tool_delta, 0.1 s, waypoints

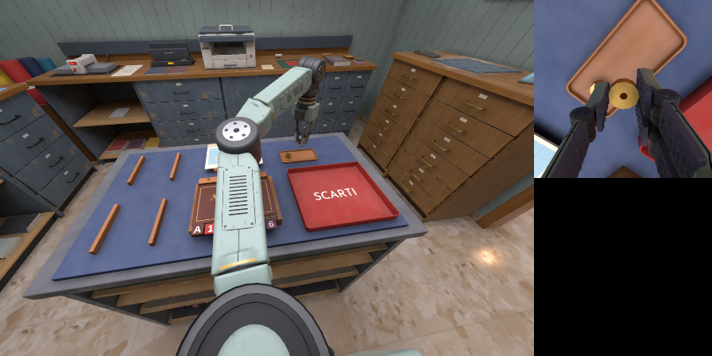R 137 401 626, 0 100 -1, 78 -1 -63, 24. Base. Camera 1350, 0 71 71, 100 0 0

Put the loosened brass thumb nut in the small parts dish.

R504499563501501582491 B501500500
